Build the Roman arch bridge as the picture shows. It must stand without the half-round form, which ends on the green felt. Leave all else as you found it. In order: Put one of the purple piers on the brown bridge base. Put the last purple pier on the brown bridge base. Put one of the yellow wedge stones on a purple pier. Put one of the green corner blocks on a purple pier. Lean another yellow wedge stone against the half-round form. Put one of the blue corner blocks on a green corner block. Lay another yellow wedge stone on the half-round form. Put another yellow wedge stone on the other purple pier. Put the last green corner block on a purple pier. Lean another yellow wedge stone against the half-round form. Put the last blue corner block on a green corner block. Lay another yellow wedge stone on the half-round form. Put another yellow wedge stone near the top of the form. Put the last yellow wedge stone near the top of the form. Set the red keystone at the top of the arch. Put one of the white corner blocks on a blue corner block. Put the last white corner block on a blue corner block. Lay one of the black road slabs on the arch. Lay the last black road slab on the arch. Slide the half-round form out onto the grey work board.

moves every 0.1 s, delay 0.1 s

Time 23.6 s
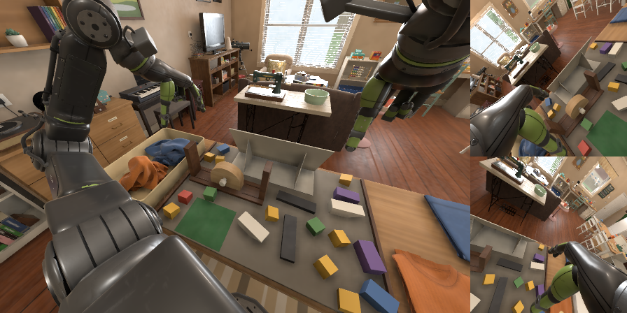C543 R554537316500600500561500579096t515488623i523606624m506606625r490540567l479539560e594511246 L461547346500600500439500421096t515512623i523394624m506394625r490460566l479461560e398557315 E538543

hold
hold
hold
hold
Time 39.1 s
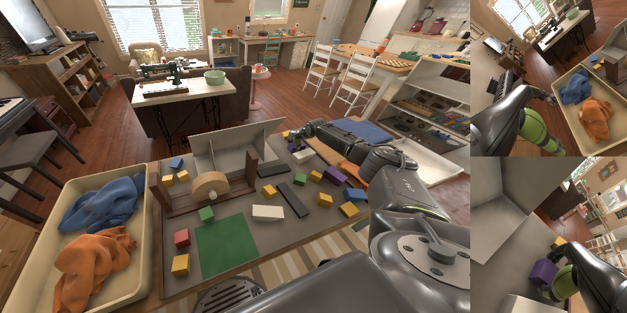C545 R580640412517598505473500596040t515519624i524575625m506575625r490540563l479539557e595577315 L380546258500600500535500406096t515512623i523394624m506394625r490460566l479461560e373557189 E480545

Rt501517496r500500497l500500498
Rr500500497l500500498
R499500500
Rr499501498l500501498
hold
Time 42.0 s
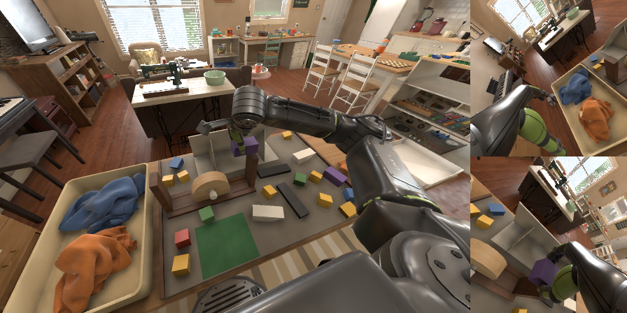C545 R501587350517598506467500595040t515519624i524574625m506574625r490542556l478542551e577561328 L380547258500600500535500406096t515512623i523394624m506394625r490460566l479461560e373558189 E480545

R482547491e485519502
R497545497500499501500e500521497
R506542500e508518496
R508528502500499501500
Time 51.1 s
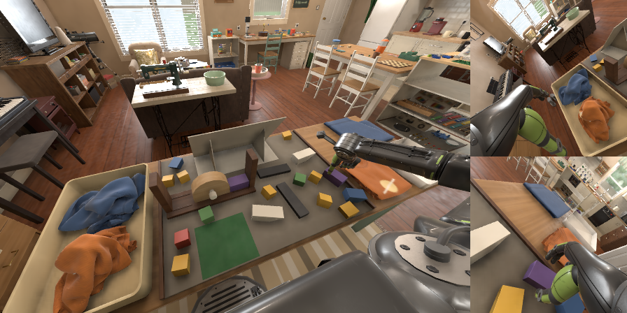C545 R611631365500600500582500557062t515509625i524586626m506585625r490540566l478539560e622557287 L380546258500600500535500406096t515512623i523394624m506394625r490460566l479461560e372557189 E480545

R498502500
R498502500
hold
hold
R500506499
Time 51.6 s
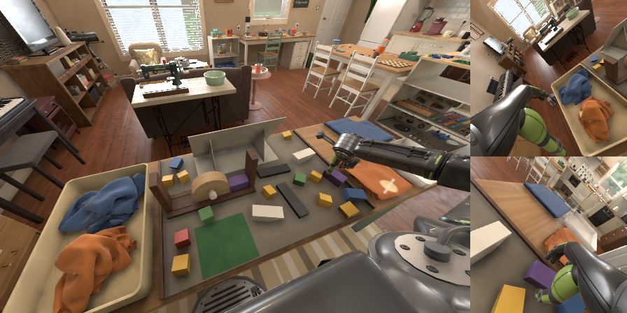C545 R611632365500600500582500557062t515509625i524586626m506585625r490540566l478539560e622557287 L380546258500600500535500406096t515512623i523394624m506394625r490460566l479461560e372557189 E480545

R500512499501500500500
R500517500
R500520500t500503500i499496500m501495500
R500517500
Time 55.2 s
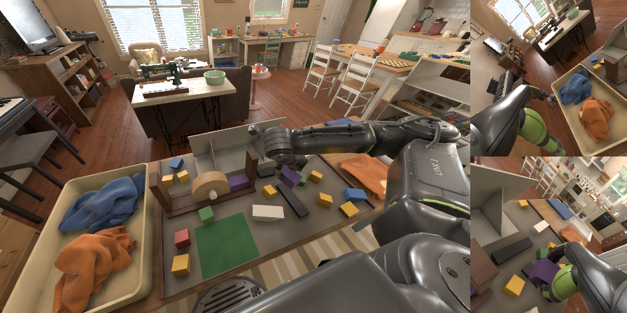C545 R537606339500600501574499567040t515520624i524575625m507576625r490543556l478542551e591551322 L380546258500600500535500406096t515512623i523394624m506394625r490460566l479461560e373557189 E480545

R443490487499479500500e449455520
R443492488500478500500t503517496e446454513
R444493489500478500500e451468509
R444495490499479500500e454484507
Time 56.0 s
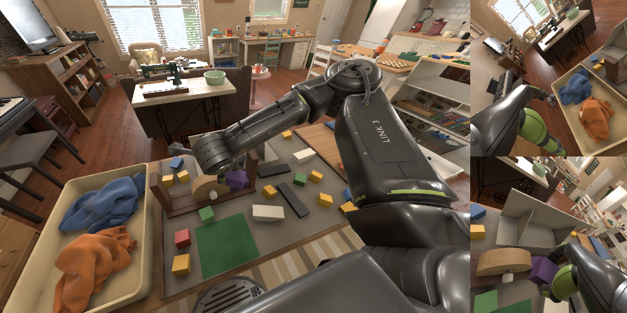C545 R487601330501600501518499598040t516520624i524575625m507576625r490543556l478542551e548533330 L380546258500600500535500406096t515512623i523394624m506394625r490460566l479461560e373557189 E480545

R443507498500479501500e464507499
R444511500500479501500e467513499
R448514501500480501500e470515498
R457516502500482501500e475513497
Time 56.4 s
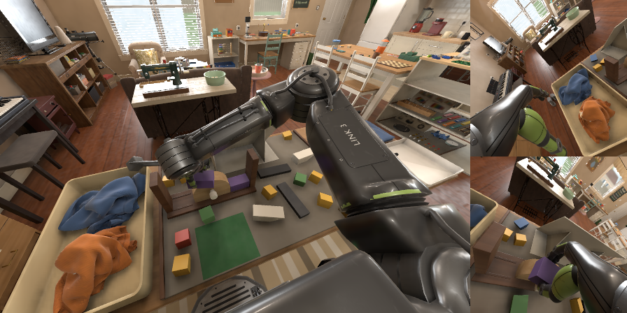C545 R465604329501600500490500599040t516520624i524575625m507576625r490543556l478542551e536537330 L380546258500600500535500406096t515512623i523394624m506394625r490460566l479461560e373557189 E480545

R467516502500486502500e481511497
R479514502500490502500
R490512501500494501500
R497506501501497501500t501516497m499494498
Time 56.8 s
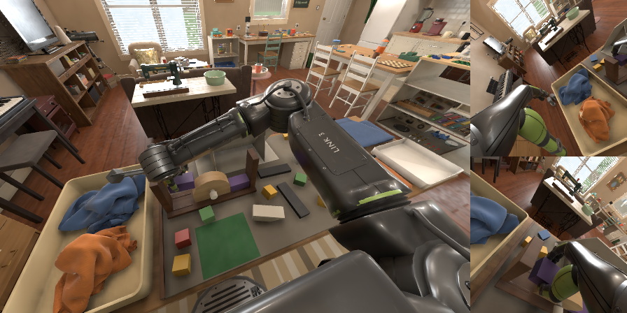C545 R449610330501600500468501595040t516520624i524575625m507576625r490543556l478542551e528542328 L381546258500600500535500406096t515512623i523394624m506394625r490460566l479461560e374557189 E480545

R501502500
hold
hold
hold
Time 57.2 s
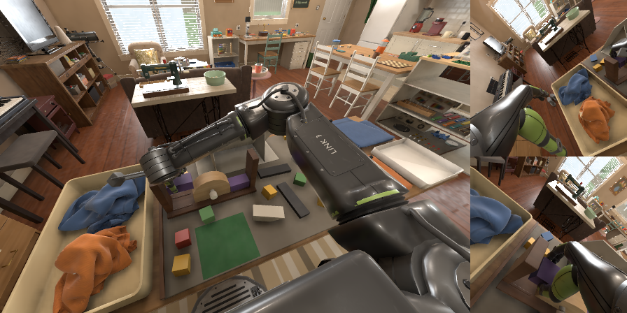C545 R448612330500600500466500594040t516520624i524575625m506575624r490543556l478542551e527543329 L381546258500600500535500406096t515512623i523394624m506394625r490460566l479461560e373557189 E480545

hold
R502500499
R503500499
hold
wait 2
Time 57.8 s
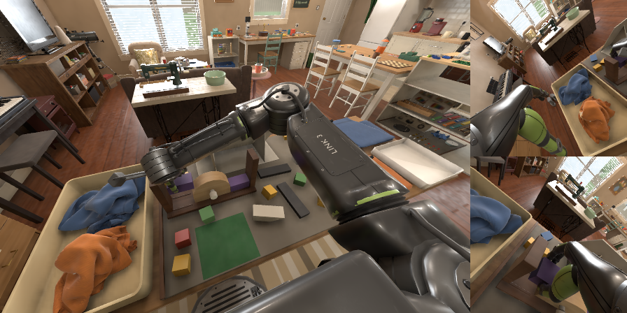C545 R448612330500600500466500594040t516520624i524575625m506575624r490543556l478542551e528543329 L381546258500600500535500406096t515512623i523394624m506394625r490460566l479461560e373557189 E480545

R498504499
R495508498
R493513497501500499500
R492516497
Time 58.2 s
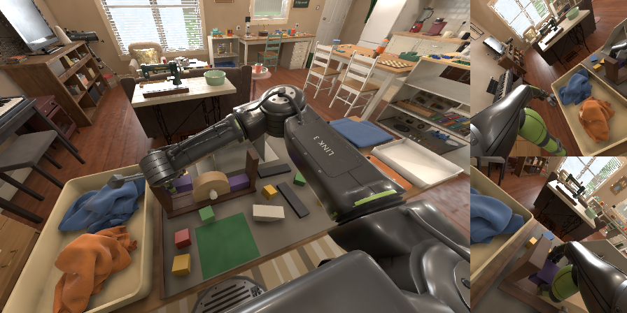C545 R446615330501600501466499594040t516520624i523575625m506575624r490543556l478542551e525545328 L381546258500600500535500406096t515512623i523394624m506394625r490460566l479461560e373557189 E480545

R495519498501499500500t500517497m501495499
R499520499
R501521499e493508498
R501521499
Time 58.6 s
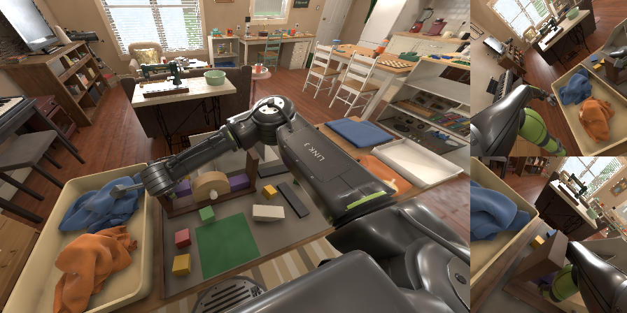C545 R444622329501600502465499594040t515520624i524575625m507576625r490543556l478542551e523550328 L381546258500600500535500406096t515512623i523394624m506394625r490460566l479461560e373557189 E480545

R501520499502500501500
R501520498504500501500
R502518498505500501500
R502515498504500502500
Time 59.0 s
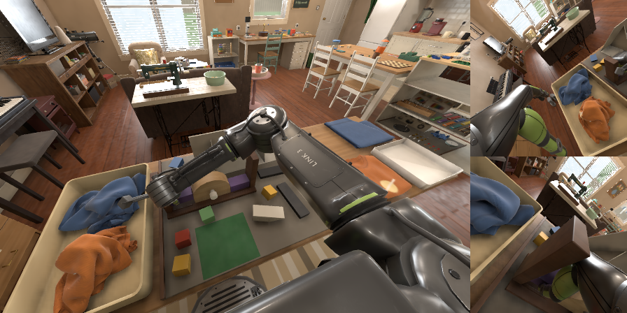C545 R444631329500600506465495594040t515520624i524575625m507576625r490543556l478542551e520555327 L381546258500600500535500406096t515512623i523394624m506394625r490460566l479461560e373557189 E480545

R501510499
R501506499502500501500
R501503499
R501502499
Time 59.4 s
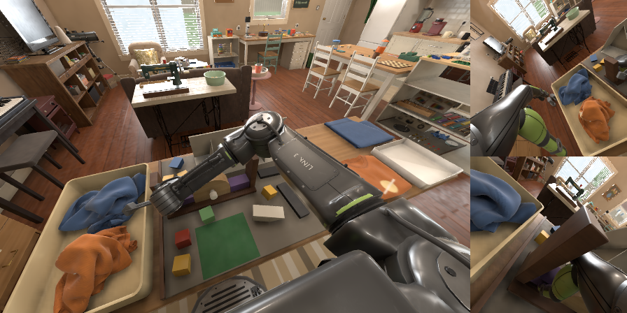C545 R444635329498600509466491593040t515520624i524575625m507576625r490543556l478542551e519558326 L381546258500600500535500406096t515512623i523394624m506394625r490460566l479461560e373557189 E480545

Rt502517496m499494498
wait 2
R501502500
R501503500
R501503500
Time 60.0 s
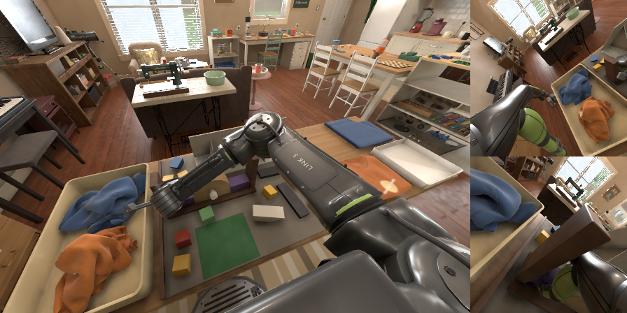C545 R444635329498600509466491593040t515520624i523575625m506576624r490543556l478542551e519559326 L381546258500600500535500406096t515512623i523394624m506394625r490460566l479461560e373557189 E480545

R501503499
R502502497e499494500
R502500497499500500500
R501501499497500499500
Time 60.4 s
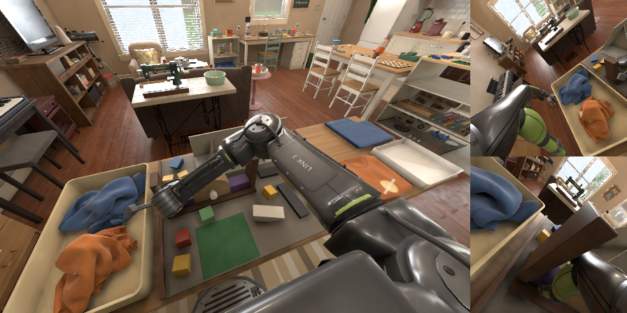C545 R445636329498600509466491593040t515520624i523575625m506576624r490543556l478542551e519559326 L381546258500600500535500406096t515512623i523394624m506394625r490460566l479461560e373557189 E480545

R501502501494500498500
R500502502495500499500
R500501501496500499500
hold
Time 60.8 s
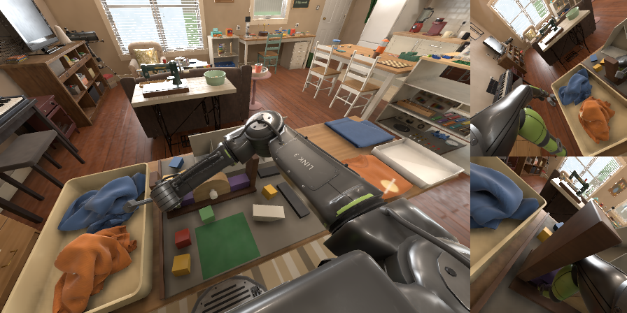C545 R444636329500600503466498594040t515520624i523575625m506576624r490543556l478542551e520558326 L381546258500600500535500406096t515512623i523394624m506394625r490460566l479461560e373556189 E480545

hold
R501500500
hold
R501501500t502512498i499491499m500495499
Rt501504500i500497500m500498500
Rt500499500i500501500m500501500
Rt500497500i500503500m500503500
Rt500496500i500505500m500505500
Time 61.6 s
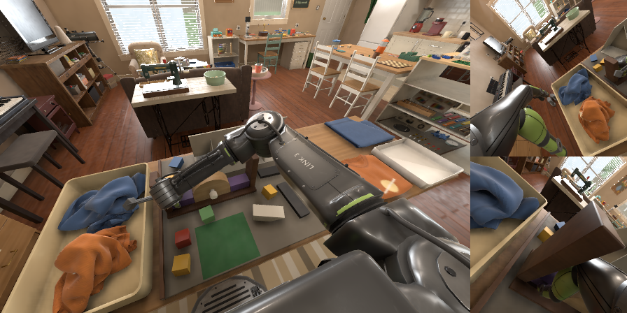C545 R444636329501600501466499594043t515518625i523576626m506577624r490543556l478542551e520558327 L381546258500600500535500406096t515512623i523394624m506394625r490460566l479461560e373556189 E480545

Rt500489500i500510500m500510501r500500503l501499504
Rt500491500i500507500m500506501r500499504l500499503
Rr500498507l501498506
Rr500500504l500500503
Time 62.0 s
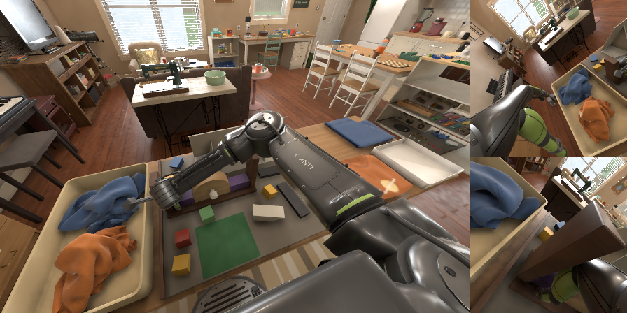C545 R444636329501600501466499594060t515510625i523585626m506585625r490542558l478541553e520558326 L381546258500600500535500406096t515512623i523394624m506394625r490460566l479461560e373556189 E480545

Rr500500504l500500503
R501499500r500500502l500500502
R501492500r500500502
R503482500r500500502
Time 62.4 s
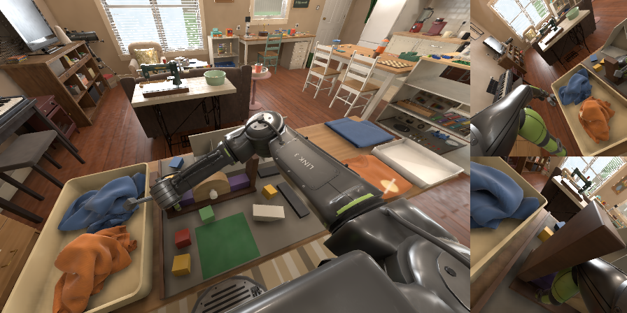C545 R444636329501600501466499594062t515508625i523585626m506585625r490541564l478540558e520558327 L381546258500600500535500406096t515512623i523394624m506394625r490460566l479461560e373556189 E480545

R510470500r500499501l501500501e510477504
R519462500r500499501e521469507
R532461501e531468508
R544465502e542470508
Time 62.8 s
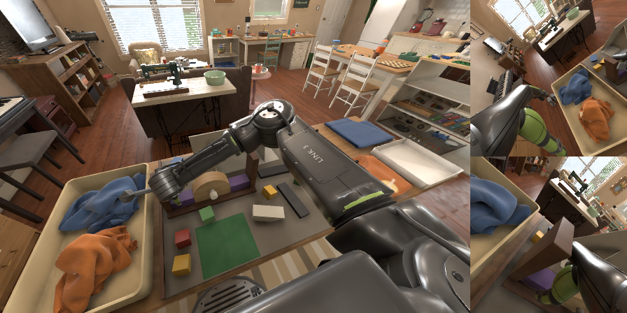C545 R448625329501600502466499594062t515508625i523585626m506585625r490541566l479540559e525551329 L381546258500600500535500406096t515512623i523394624m506394625r490460566l479461560e374557189 E480545

R549467503e549472506
R551469503e552474502
R552472502500497500500e558477498
R553474502499494500500e565481493
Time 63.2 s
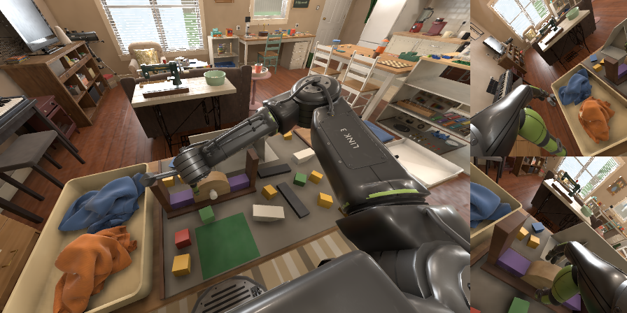C545 R468609331500600502465498594062t515508625i523585626m506585625r490540566l479540559e546539331 L381546258500600500535500406096t515512623i523394624m506394625r490460566l479461560e373557189 E480545

R554475502499491500500e570485486
R555477503499490500500e573489478
R556481503499490499500
R557485503499490499500
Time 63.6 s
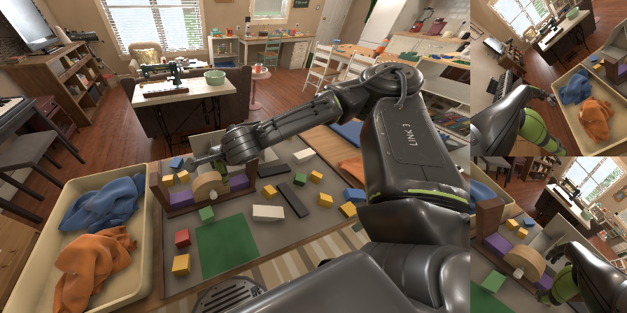C545 R491598332499600501454499589062t515508625i523585626m506585625r490540566l479540559e576533326 L380546258500600500535500406096t515512623i523394624m506394625r490460566l479461560e373557189 E480545

R558490503499492500500
R558496504499494500500
R557506506500497500500
R554517508
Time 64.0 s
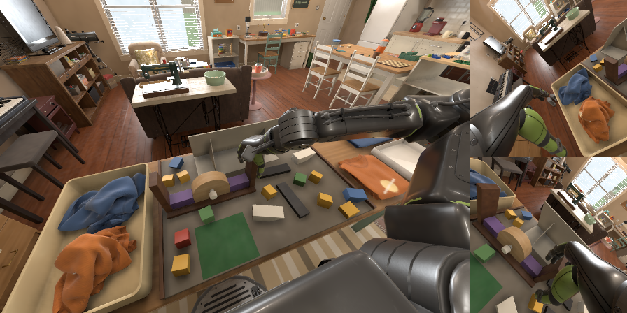C545 R515593334500600500444500583062t515508625i523585626m506585625r490540566l479540559e606541308 L380546258500600500535500406096t515512623i523394624m506394625r490460566l479461560e373557189 E480545

R543532511
R531545514
R517553513
R507554511
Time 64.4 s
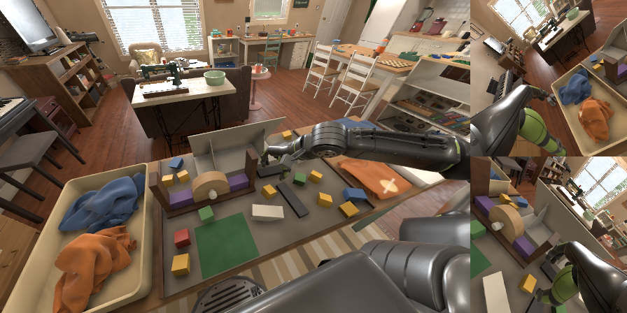C545 R534605338499600500443499582062t515508625i523585626m506585625r490540566l479540559e620553292 L380546258500600500535500406096t515512623i523394624m506394625r490460566l479461560e372557189 E480545

R501548508
R499540504
R499529502
R500519500
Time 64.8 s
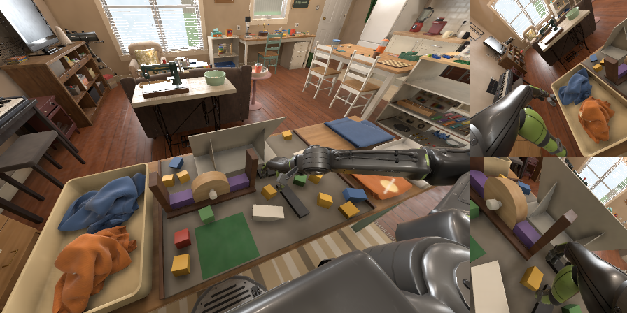C545 R536626342500600500443500582062t515508625i523585626m506585625r490540566l479540559e618555295 L380546258500600500535500406096t515512623i523394624m506394625r490460566l479461560e373557189 E480545

R500510500
hold
R500501500
hold
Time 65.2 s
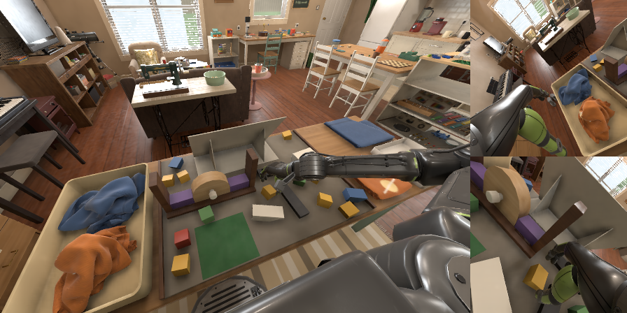C545 R536631342500600501443500582062t515508625i523585626m506585625r490540566l479540559e617556297 L380546258500600500535500406096t515512623i523394624m506394625r490460566l479461560e373557189 E480545

hold
hold
hold
R499502500
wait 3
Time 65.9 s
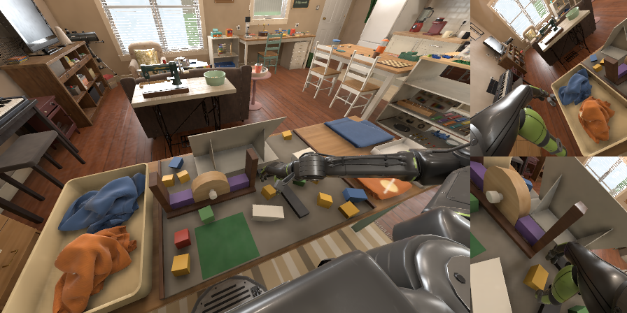C545 R536631342500600501443500582062t515508625i523585626m506585625r490540566l479540559e617556297 L380546258500600500535500406096t515512623i523394624m506394625r490460566l479461560e373557189 E480545

R500507499
R500513499
R500519499
R500521500t500505500i500496500m500495500
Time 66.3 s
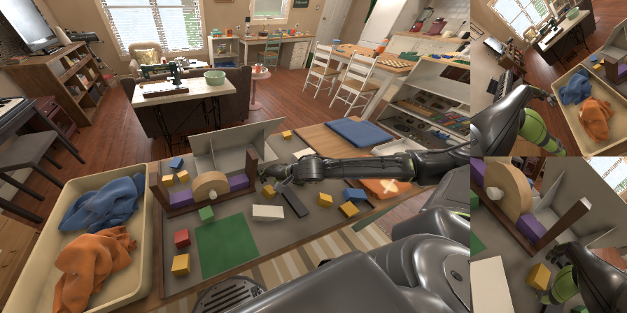C545 R536634342500600500444500583062t515508625i523585626m506585625r490540566l479540559e616556298 L380546258500600500535500406096t515512623i523394624m506394625r490460566l479461560e373557189 E480545

R500517500
R500511500500500500500i500496500m500495500
R500506500t500504500i500496500m500495500
Rt500504500i500495500m500495500
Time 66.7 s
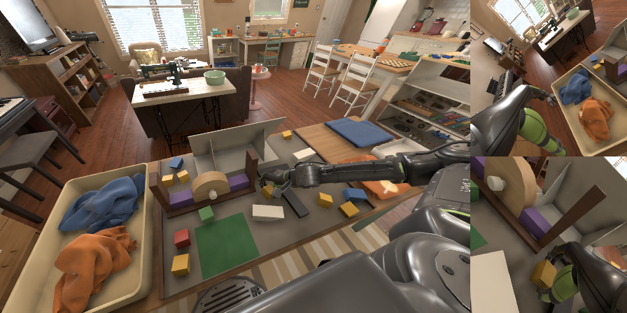C545 R536640342500600500443500582053t515512625i523581626m506579625r490540566l479540559e614558300 L380546258500600500535500406096t515512623i523394624m506394625r490460566l479461560e373557189 E480545

Rt500504500i500495500m500495500
Rt500504500i500494500m500495500
Rt500504500i500494500m500495500
Rt500499500i500494500m501500500
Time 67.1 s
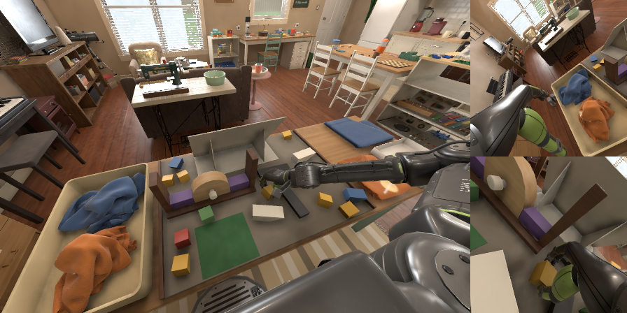C545 R536640342500600500443500582043t515516625i523574626m506574626r490540566l479540559e614558301 L380546258500600500535500406096t515512623i523394624m506394625r490460566l479461560e373557189 E480545

Rt500505499i500498499m500498499
Rt501512498i500496499m500495498r500500498l500500498
R500500499t501519496i499494498m500492497r500500497
R500492499t501518497i499492499r500500497l500500497
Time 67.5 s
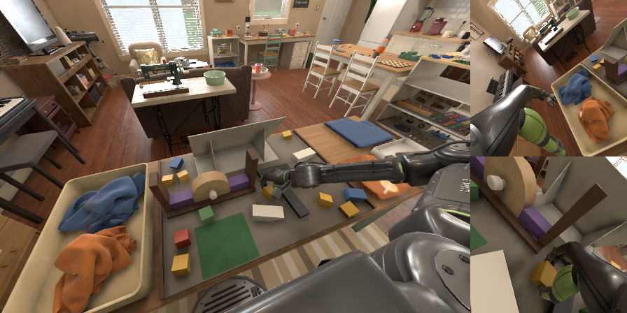C545 R536640342500600500443500582040t515518624i524573625m506573625r490540564l479540558e614558300 L380546258500600500535500406096t515512623i523394624m506394625r490460566l479461560e373557189 E480545

R500480500t501518497i499491498m500491498r500500497
R500464500i499490498r500500497l501501498
R501452499r500500497l501501498
R501444495i499491498r500500497l500501498
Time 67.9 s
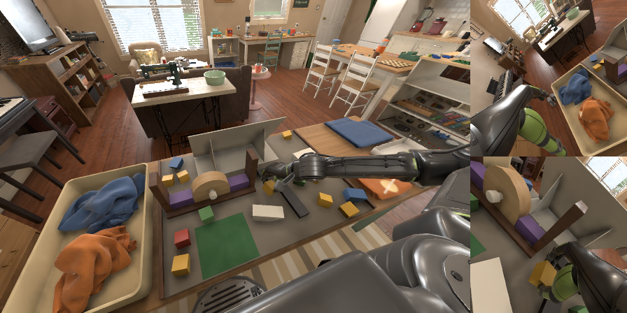C545 R536628342500600501444499583040t515518624i524573625m507573625r490540561l479540555e617556297 L380546258500600500535500406096t515512623i523394624m506394625r490460566l479461560e373557189 E480545

R499442492
R490444490r500501497l500500498
R477449489e490481516 Le499496501
R461464491l500501498e475472536
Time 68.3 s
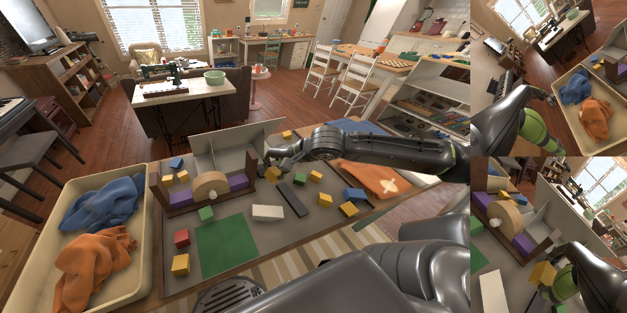C545 R533603338500600501443499582040t515518624i524573625m507572625r490541558l479541553e620553292 L380546258500600500535500406096t515512623i523394624m506394625r490460566l479461560e372557189 E480545

R447479494r499501499e459468550
R440492496e448470553
R438498498e439474549
R439504499500502500500r500502499e434479543
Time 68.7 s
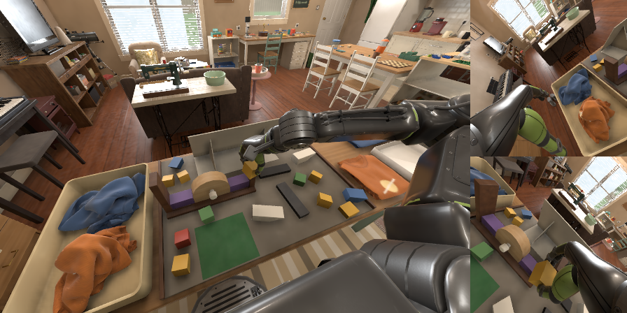C545 R510594335500600500443500582040t515518624i524573625m507572625r490542556l478542551e604541311 L380546258500600500535500406096t515512623i523394624m506394625r490460566l479461560e373557189 E480545

R440507499500504500500e431485536
R440510499500506501500e430493529
R440513499500507501500e428496521
R442517499500507501500
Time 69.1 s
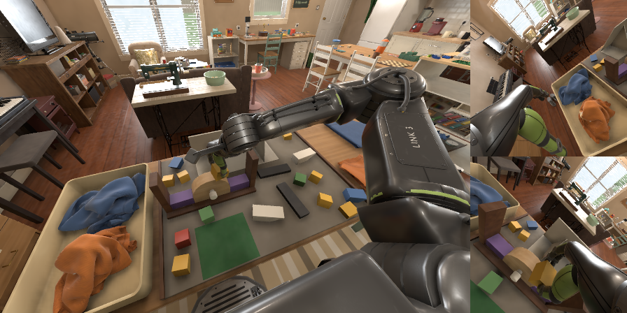C545 R480598335500600499451501587040t515518624i524573625m507572625r490543556l478542551e566535329 L380546258500600500535500406096t515512623i523394624m506394625r490460566l479461560e373557189 E480545

R444522498501507500500
R448528497501507501500
R454533496501507501500e444518499
R466536495500506501500e455517496
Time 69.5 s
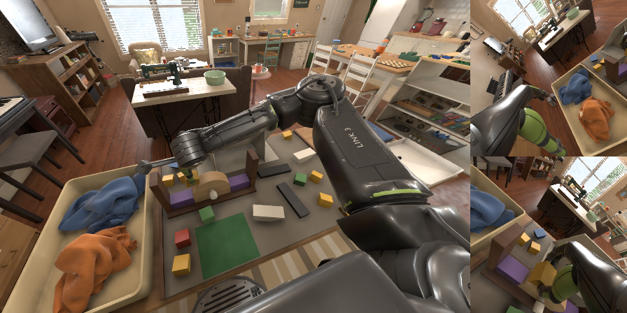C545 R456610334500600499460501592040t515518624i524573625m507572625r490543556l478542551e538542331 L380546258500600500535500406096t515512623i523394624m506394625r490460566l479461560e373557189 E480545

R479535494500505501500e469519496
R491528496
R499519498501502500500
R502510499
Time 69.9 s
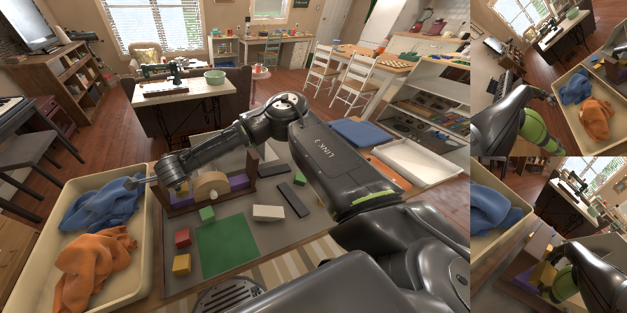C545 R450621332500600499465501594040t515518624i524573625m507572625r490543556l478542551e530549330 L381546258500600500535500406096t515512623i523394624m506394625r490460566l479461560e373557189 E480545

hold
hold
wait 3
R502500500
hold
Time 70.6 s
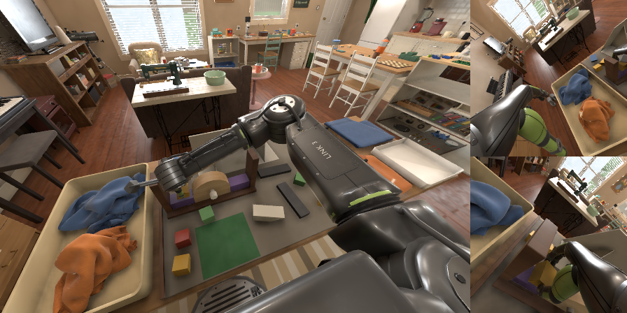C545 R450623332500600500466500594040t515518624i524573625m507572625r490543556l478542551e529550330 L381546258500600500535500406096t515512623i523394624m506394625r490460566l479461560e373557189 E480545

R502500499
hold
hold
R503503501
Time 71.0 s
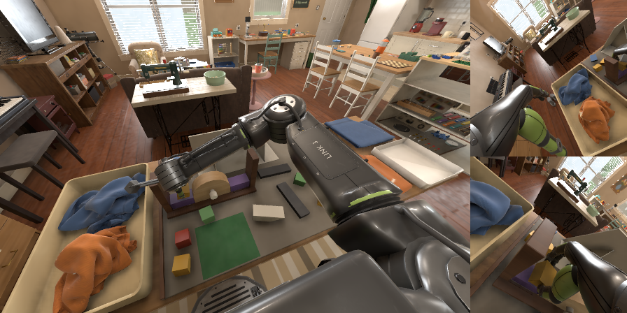C545 R451622332500600500466500594040t515518624i524573625m507572625r490543556l478542551e529550330 L381546258500600500535500406096t515512623i523394624m506394625r490460566l479461560e373557189 E480545

R506506501
R507508501500500499500
R506508501
R504506500
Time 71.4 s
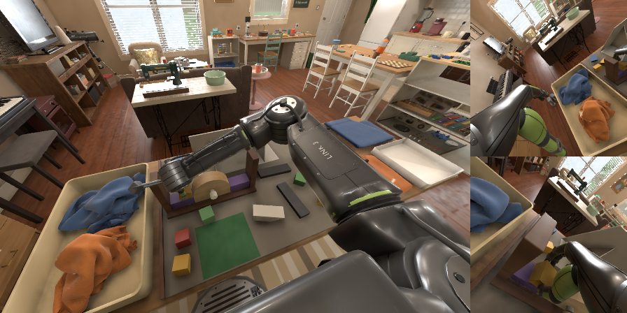C545 R452624333501600500466500594040t515518624i524573625m507572625r490543556l478542551e530551330 L381546258500600500535500406096t515512623i523394624m506394625r490460566l479461560e373557189 E480545

R503503500501499500500
hold
R501501500500500500500
hold
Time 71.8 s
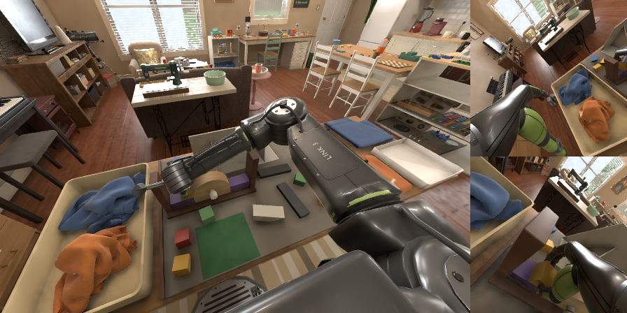C545 R453626333501600501465500594040t515518624i524573625m507572625r490543556l478542551e531552330 L381546258500600500535500406096t515512623i523394624m506394625r490460566l479461560e373557189 E480545

hold
Rt502514498i499494499m499493498
Rt501505500i500498500m500498500
Rt500499500i500501500m500501500
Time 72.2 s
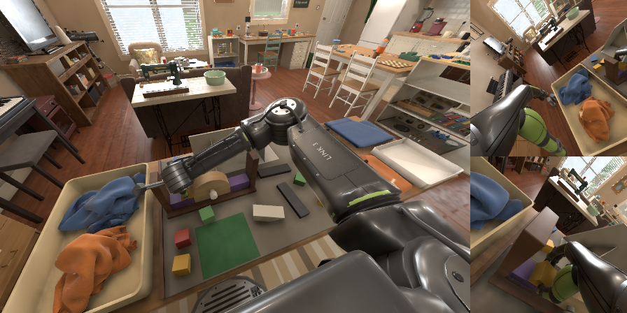C545 R453626333501600500465500594040t516517624i524573625m506572625r490543556l478542551e531552330 L381546258500600500535500406096t515512623i523394624m506394625r490460566l479461560e373557189 E480545

Rt499497500i500503500m500503500
Rt500495500i500505500m500505500
Rt500490500i500511500m500512500r500498504l501498502
Rt500493500l500499503
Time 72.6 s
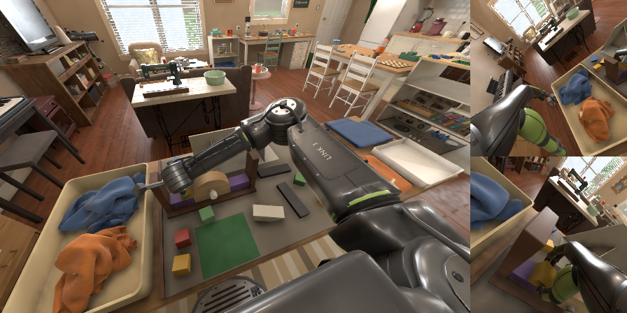C545 R453626333501600500465500594050t516513625i524577625m506577626r490543556l478542551e531552330 L381546258500600500535500406096t515512623i523394624m506394625r490460566l479461560e373557189 E480545

Rt499497500m500506500r500498507l500498506
Rr500500504
Rt500501500r500500504l500500503
R502499499l501500502
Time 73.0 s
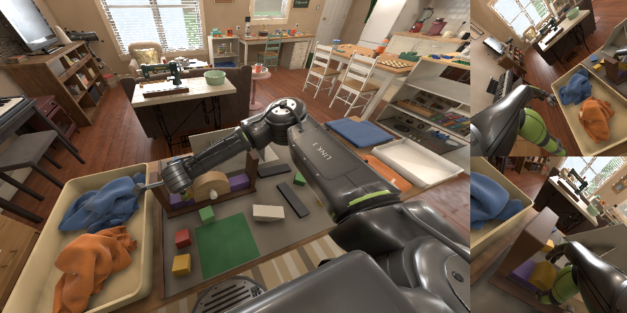C545 R453626333501600500465500594063t515508625i524585625m507585626r490541563l478539557e531552330 L381546258500600500535500406096t515512623i523394624m506394625r490460566l479461560e373557189 E480545

R502491499r500500502
R501482499500499500500
R501477500500492500500r500499501l500500501e510480501
R502476500500484501500r500499501e518479502
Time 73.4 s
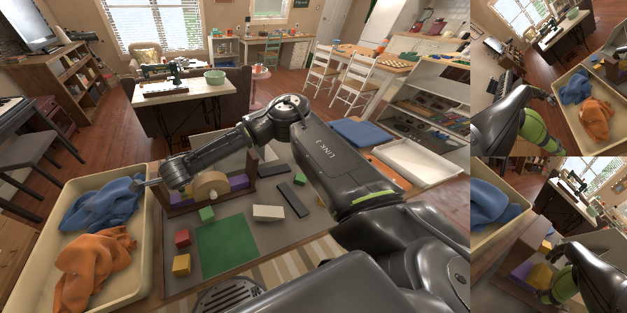C545 R453621333501600500463500593062t515508625i524585625m507585626r490541565l479539559e531550330 L381546258500600500535500406096t515512623i523394624m506394625r490460566l479461560e373557189 E480545

R503480499500477501500e525483503
R504484498499473501500e526487502
R505486497499471501500e527487501
R508489494499471501500
